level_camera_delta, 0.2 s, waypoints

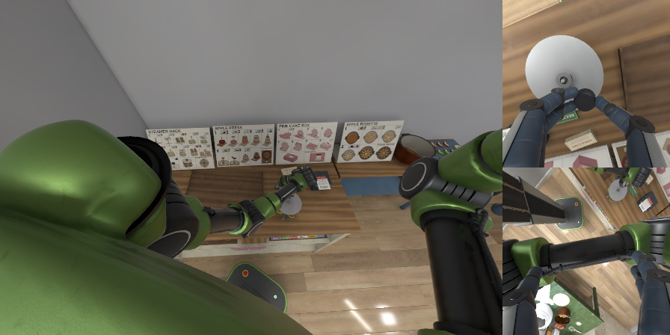R 301 206 17, 0 100 0, 54 0 84, 126, tips 0 -75 146, 12 74 147, -12 74 147. L 184 863 440, 0 100 1, -93 0 37, 22, tips 0 19 145, 12 -19 146, -12 -20 146. Base. Head 33 54. Camera 1819, 0 81 59, 100 0 0

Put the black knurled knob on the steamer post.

R500500500 L531506472499481500486t500491497i500508497m500510497 B500500500
